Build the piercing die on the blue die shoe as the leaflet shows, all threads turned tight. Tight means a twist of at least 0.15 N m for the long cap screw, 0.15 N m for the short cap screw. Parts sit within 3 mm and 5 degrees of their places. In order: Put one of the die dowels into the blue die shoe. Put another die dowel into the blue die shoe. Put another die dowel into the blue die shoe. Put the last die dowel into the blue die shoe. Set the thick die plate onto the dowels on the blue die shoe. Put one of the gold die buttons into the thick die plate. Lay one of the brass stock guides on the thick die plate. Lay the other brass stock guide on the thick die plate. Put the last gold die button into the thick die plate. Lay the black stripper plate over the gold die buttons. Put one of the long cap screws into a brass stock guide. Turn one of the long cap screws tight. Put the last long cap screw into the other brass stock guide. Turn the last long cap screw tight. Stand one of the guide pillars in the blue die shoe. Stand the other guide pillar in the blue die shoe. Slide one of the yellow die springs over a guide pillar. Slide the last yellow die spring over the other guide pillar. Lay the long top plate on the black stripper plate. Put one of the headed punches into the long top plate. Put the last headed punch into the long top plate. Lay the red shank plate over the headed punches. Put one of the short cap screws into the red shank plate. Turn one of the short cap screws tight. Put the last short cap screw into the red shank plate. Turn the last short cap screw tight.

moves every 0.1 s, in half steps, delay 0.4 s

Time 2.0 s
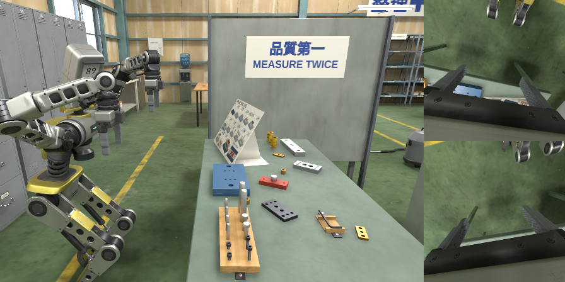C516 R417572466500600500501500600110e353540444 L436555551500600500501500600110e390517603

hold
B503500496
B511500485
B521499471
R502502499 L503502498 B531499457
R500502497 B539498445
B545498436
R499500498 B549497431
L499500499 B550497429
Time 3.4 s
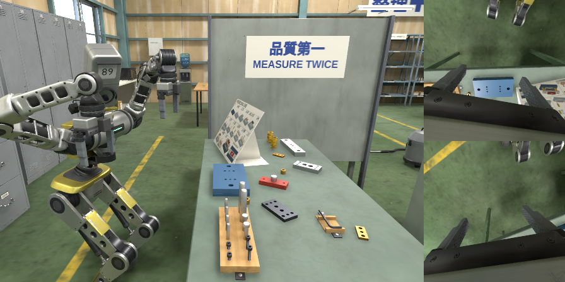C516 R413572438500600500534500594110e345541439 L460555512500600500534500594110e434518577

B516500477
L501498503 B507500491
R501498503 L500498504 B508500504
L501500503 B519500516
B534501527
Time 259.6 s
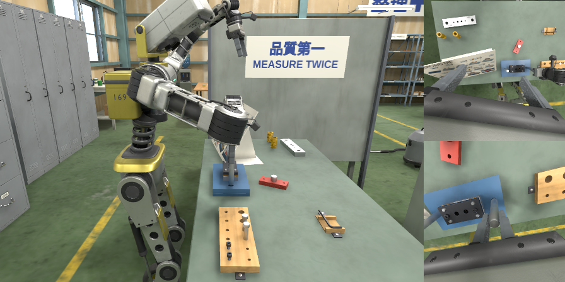C516 R518594490499600500497500400020e508540418 L535499567528596491471500404110e474472621

R500510500
R500510500
R500508500
R500508500
R500510500
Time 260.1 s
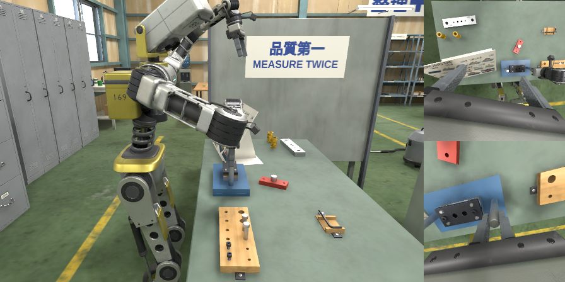C516 R518597490499600500497500400020e508542418 L535499567528596491471500404110e474472621

R500508500
hold
hold
R500498500
hold
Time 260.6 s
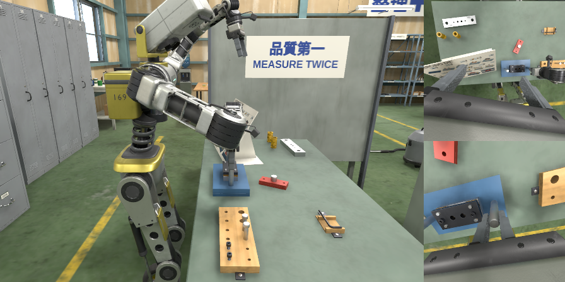C516 R518600490500600500497500400020e507543418 L535499567528596491471500404110e474472621

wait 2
R500498500500500500513 L498502501
R500502500 L493518509
L486536520500500500460
R500490500 L480552528500496500460
R500472500 L476562534501490502460e487550541
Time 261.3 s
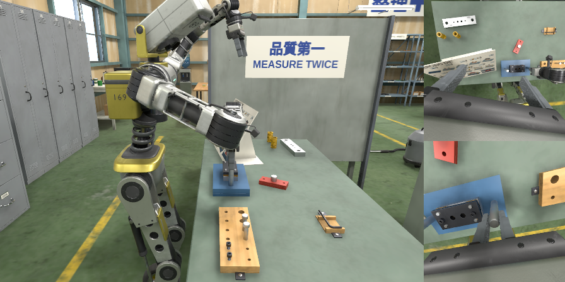C516 R518600490500600500497500400025e507543418 L535499567528596491471500404110e474473621

R500456500 L474570539501480504480
R501446497 L471578544500472506500
R508444487499496498500 L468582546501468508500
R515444476501494496500 L467582544501466508500
R522436467500492494500 L467580544500466506500
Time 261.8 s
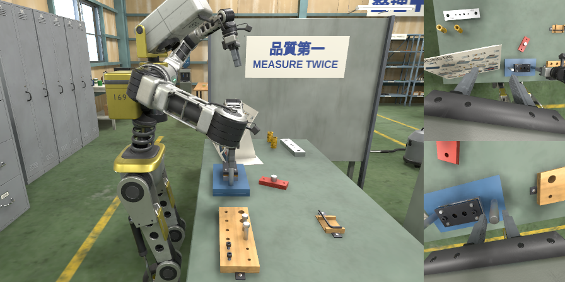C516 R518594490500600500497500400033e508541418 L529514575527596494479500402054e470483630

R526428459499490492500 L465576549500466506500
R527418456500488489500 L459568557501466508500
R530412453500488489500 L453556564499466509500
R531410451500488489500 L449538570498466507500
R530414453500488489500 L447522572498468507500
